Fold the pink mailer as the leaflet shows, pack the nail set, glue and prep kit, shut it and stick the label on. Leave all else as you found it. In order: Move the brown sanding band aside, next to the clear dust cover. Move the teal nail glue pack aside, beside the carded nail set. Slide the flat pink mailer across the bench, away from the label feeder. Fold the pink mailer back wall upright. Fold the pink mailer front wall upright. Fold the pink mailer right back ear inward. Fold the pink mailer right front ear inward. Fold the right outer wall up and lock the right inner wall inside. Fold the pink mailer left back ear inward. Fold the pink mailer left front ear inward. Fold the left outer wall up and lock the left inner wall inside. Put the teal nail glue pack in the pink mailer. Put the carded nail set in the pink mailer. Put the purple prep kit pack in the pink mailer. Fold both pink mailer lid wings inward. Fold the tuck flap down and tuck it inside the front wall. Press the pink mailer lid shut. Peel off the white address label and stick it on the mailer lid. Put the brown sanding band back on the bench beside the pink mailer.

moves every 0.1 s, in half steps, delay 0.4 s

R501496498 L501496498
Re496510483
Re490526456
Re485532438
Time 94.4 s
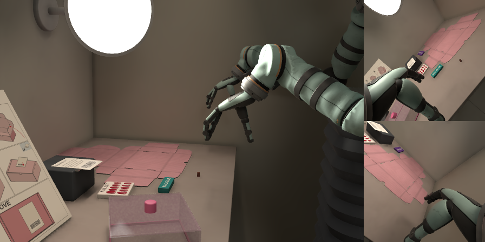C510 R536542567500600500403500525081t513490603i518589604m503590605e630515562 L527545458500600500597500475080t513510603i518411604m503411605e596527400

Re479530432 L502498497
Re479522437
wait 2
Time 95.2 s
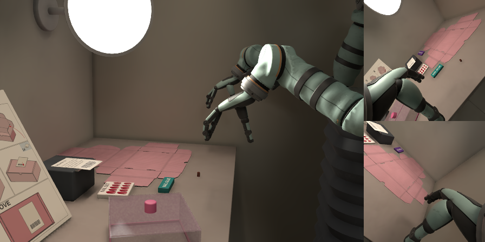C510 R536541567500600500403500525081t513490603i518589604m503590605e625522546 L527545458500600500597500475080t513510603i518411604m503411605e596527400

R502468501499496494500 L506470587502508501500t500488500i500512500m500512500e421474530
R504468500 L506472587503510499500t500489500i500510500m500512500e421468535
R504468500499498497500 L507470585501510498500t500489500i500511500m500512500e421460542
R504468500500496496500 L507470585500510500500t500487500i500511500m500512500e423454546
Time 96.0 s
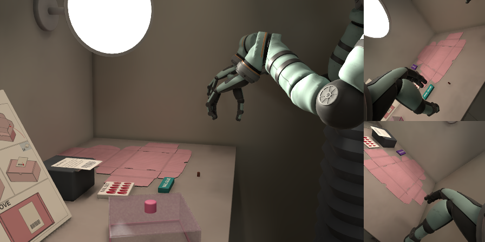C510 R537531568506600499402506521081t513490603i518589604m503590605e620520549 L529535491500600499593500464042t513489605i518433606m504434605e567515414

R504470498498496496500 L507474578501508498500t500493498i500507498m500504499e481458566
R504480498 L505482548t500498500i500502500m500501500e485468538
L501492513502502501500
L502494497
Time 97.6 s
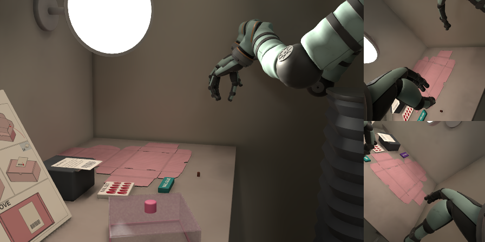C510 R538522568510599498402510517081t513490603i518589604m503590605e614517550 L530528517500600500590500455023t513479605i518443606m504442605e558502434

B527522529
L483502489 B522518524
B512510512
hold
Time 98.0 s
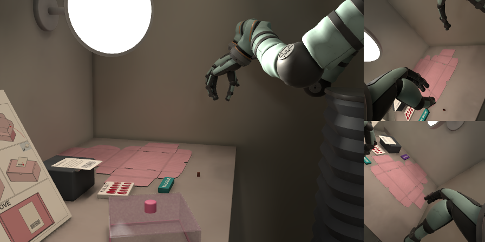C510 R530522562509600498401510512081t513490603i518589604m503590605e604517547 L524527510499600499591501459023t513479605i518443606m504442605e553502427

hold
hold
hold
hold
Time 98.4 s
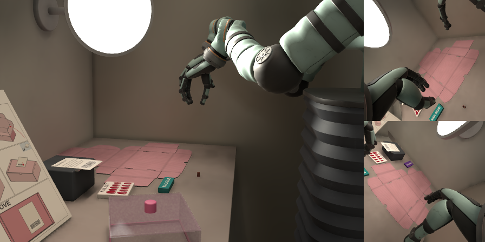C510 R513523551511599500401511508081t513490603i518589604m503590605e594518542 L510528499501600501593499463023t513479605i518443606m504442605e547502421

hold
hold
hold
hold
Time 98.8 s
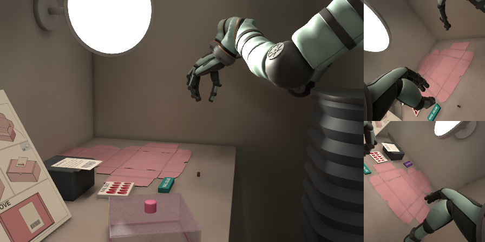C510 R517522554510599499401510508081t513490603i518589604m503590605e593517542 L514527502500600500593500463023t513479605i518443606m504442605e547502421

R507496500 L507496500
R501502498e500502507 L501504498
R496514495e503510518 L496516495e497516501
R498526496e505524525 L496526495e497532501
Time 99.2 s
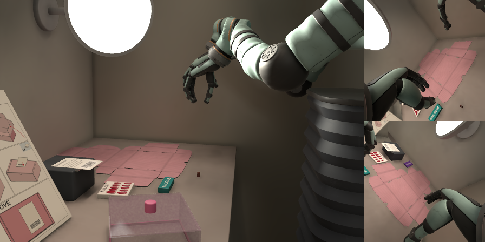C510 R516522553510599499401510508081t513490603i518589604m503590605e594517542 L513527501500600500593500463023t513479605i518443606m504442605e547502421

R501536498e507534526 L499536497e496544502
R503544499500500500500e509538527 L503544499e497548501
R503548499e510536525 L506548499500500500500e497548501
R502542497e507534523 L504542498e497546501
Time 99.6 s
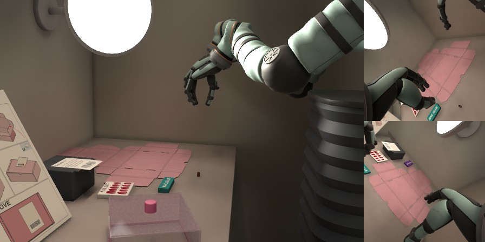C510 R516526553511599499401511508081t513490603i518589604m503590605e595520545 L512532501500600500593500463023t513479605i518443606m504442605e547506421

R502536497e503534521 L502536497e496546502
R502536497e502534520 L499536497e496546502
R501536498e502534520 L499538497e496546502
R501534498e500532522 L501534498e495546504
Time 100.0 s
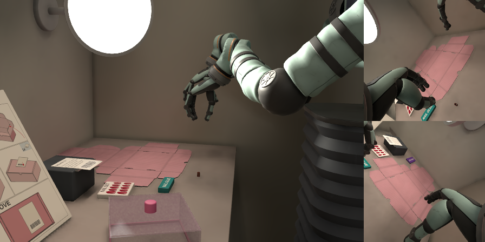C510 R516537553511599499401511508081t513490603i518589604m503590605e597528551 L513543501500600500593500463023t513479605i518443606m504442605e547517421

R501534498e499532523 L504534498e495546504
R503538499500500500500e503530525 L504538498e490544501
R501538498e503530525 L501538498500500500500e482538498
R502534497e501528524 L499534497e479536499
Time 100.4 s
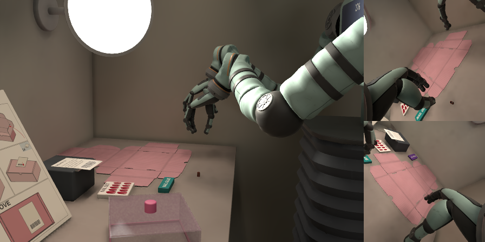C510 R516547553511599499401511508081t513490603i518589604m503590605e598536555 L512552501500600500593500463023t513479605i518443606m504442605e546527421

R502532497e502526527 L501534498e486540500
R501534498e502522530 L501534498e491544504
R501532498e502518534 L502534497e493548503
R502530497e501514539 L504530498e494548506
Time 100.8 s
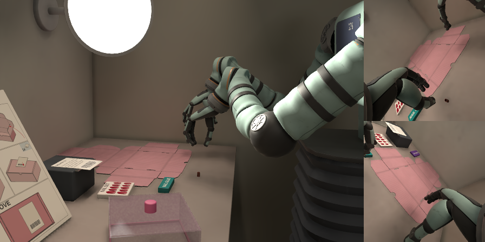C510 R516556553511599499401511508081t513490603i518589604m503590605e599543561 L513561501500600500593500463023t513479605i518443606m504442605e543537421

R503522499e499508542 L503522499e493548507
R503512499e499492542 L501512498e495536508
R502498501 L502498501e499498502
hold
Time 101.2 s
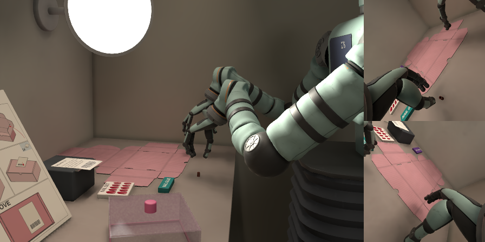C510 R516564553511599499401511508081t513490603i518589604m503590605e599547569 L513569501500600500593500463023t513479605i518443606m504442605e541548421

R503502499 L503506499
hold
hold
hold
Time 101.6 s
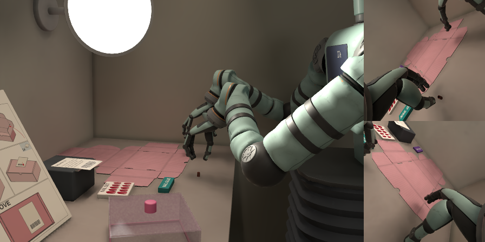C510 R516565553511599499401511508081t513490603i518589604m503590605e600548571 L513570501500600500593500463023t513479605i518443606m504442605e541550422

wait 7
L502526501
L501550506
L502546504
L503532502
L502524501
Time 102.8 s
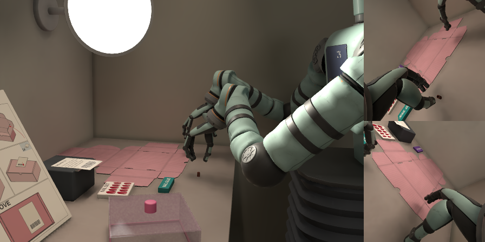C510 R516565553511599499401511508081t513490603i518589604m503590605e600548571 L513571501500600500593500463023t513479605i518443606m504442605e541551422

L501520498
L503510499
Li500499500
R498500499
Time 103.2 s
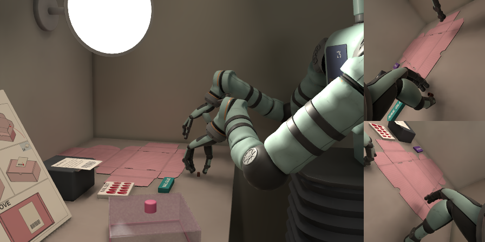C510 R516565553511599499401511508081t513490603i518589604m503590605e600548571 L513581502500600500593500463023t513479605i518443606m504442605e542551420

hold
hold
L503502499i501500500
L504496498t501498500i501503500m500503500
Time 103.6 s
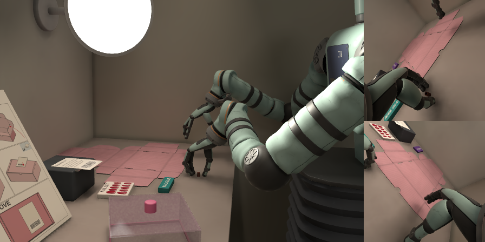C510 R516565553511599499401511508081t513490603i518589604m503590605e600548571 L513581502500600500593500463022t512478604i517443605m504442605e542551420

Lt501495500i500505500m500505500
Lm500505500
Lt500495500i500505500m500505500
Lt500496500i500505500m500505500
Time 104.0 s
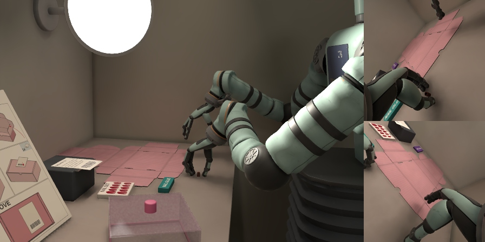C510 R516565553511599499401511508081t513490603i518589604m503590605e599548571 L513581502500600500593500463022t512478605i517443605m504443605e542551420

Lt500496500i500505500m500505500
Lt500495500i500506500m500505500
L501496498t500495500i500506500m500505500
Lt500495500i500506500m500506500
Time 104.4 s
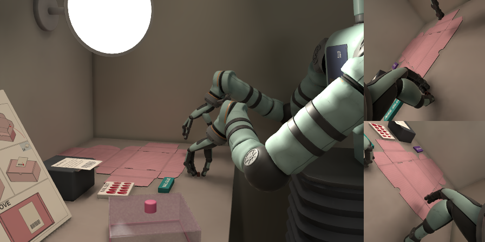C510 R516565553511599499401511508081t513490603i518589604m503590605e599548571 L513581502500600500593500463011t513473605i518449605m504449605e542552420

Lt500497499i500502499m500501499
Lt500493497i499503498m500502498
Lt500489495i499504497m500503497
hold
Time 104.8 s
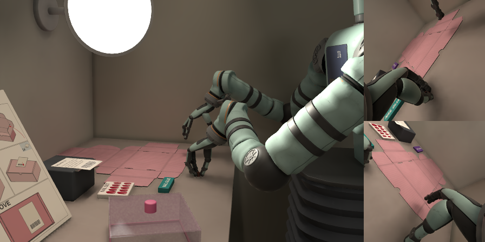C510 R516565553511599499401511508081t513490603i518589604m503590605e599548571 L513581502500600500593500463002t513469605i518455606m504454606e542552420

Lt499494498i500503499m500505498
Lt499496499m501506497
Li500501500m501507497
hold
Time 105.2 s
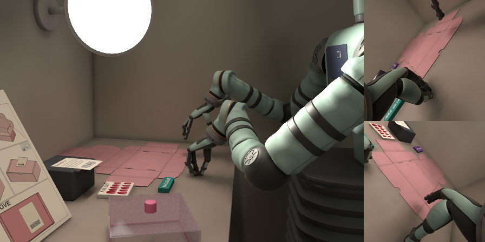C510 R516565553511599499401511508081t513490603i518589604m503590605e599548571 L513581502500600500593500463000t514466604i517457604m503453606e542552420

hold
hold
hold
R467496526 L494478487t499494498e488494490
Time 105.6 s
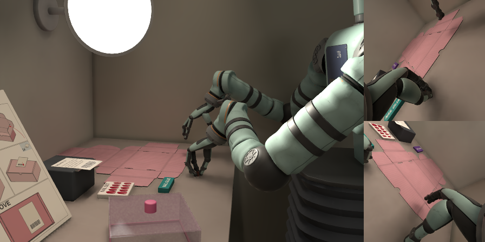C510 R516565553511599499401511508081t513490603i518589604m503590605e599548571 L513581502500600500593500463000t514466604i517458604m503453606e542552420

R431498553 L482458472
R419498560 L465458451t499493498
R421498561 L451468431t499492497i500501500
R428502565 L444478421t499492497i500502500m501507497e475492432
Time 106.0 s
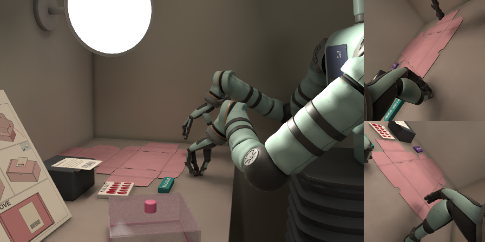C510 R515565554511599499401511508081t513490603i518589604m503590605e600548571 L513581502500600500593500463000t514466604i517458604m503454606e542552420

R433508571 L440488416i500503499m501507496e474486426
R435512575 L440494416
R442512572 L440496416
R468506543 L438496415t498492497i500501500m500507497
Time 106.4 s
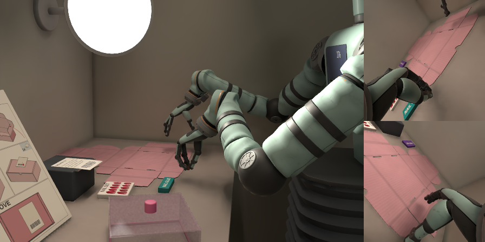C510 R495566570512599498401512508081t513490603i518589604m503590605e583542570 L502573488500600500593500463000t514465604i518458605m503453606e536550408

R491498513 L436496414
L438496415
L438498415t498493497i499501499m501508496e492472438
L438500418
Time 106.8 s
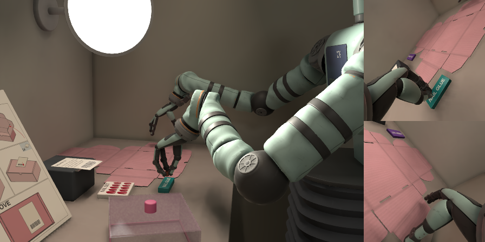C510 R484569583512599498401512508081t513490603i518589604m503590605e573537569 L489572471500600500593500463000t514465604i518459604m504453605e533548396

L437502424
L434510439
L435516456
L449522472
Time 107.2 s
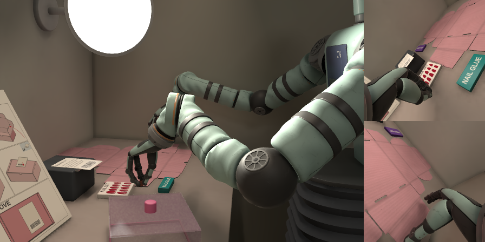C510 R484569584511599499401511508081t513490603i518589604m503590605e572537569 L473572451500600500593499463000t513465604i517459604m503453606e531542378

L463524484
L479524492
L492520497i500499500
L498510499
